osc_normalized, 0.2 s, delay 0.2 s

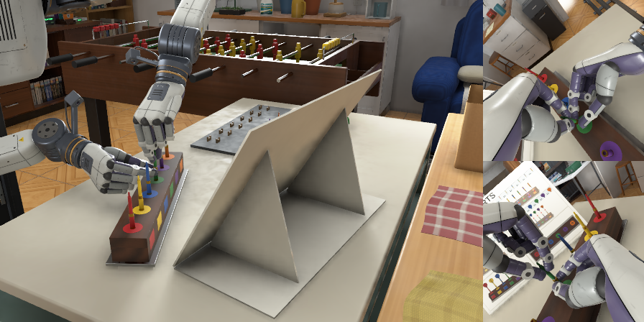R 438 126 74, 62 73 -28, 76 -65 0, 0, tips 15 37 124, 16 54 125, 6 45 65, -10 42 57, -22 41 52. L 446 135 108, 2 1 -100, -30 95 1, 0, tips 15 -40 125, 17 -55 125, 7 -45 63, -10 -42 56, -22 -42 51. Base. Camera 1098 -397 448, -58 71 -40, 78 63 0

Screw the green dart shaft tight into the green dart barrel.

[0.000, 0.000, 0.000, 0.000, 0.000, 0.000, 1.00, 0.000, 0.000, 0.000, 0.000, 0.000, 0.000, 0.000, 0.000, 0.000, 0.000, 0.000, 0.000, 0.000, 0.000, 0.000, -0.004, -0.004, -0.001, 0.008, 0.010, -0.490, 1.00, 0.000, 0.000, 0.000, 0.000, 0.000, 0.000, 0.000, 0.000, 0.000, 0.000, 0.000, 0.000, 0.000, 0.000, 0.000, 0.000, 0.000, 0.000]
